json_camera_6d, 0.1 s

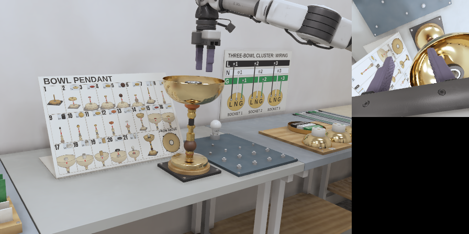R 94 -166 1173, -4 97 23, 44 22 -87, 57. Base. Camera 425, 4 -97 -23
{"arm": {"position": [0.094, -0.166, 1.173], "rotation": [0.900, -0.064, 0.432, 0.435, 0.222, -0.873], "gripper": 0.057}, "base": [0.000, 0.000, 0.000]}

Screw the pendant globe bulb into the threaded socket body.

{"arm": {"position": [0.109, -0.158, 1.221], "rotation": [0.835, -0.097, 0.542, 0.549, 0.214, -0.808], "gripper": 0.057}, "base": [0.000, 0.000, 0.000]}
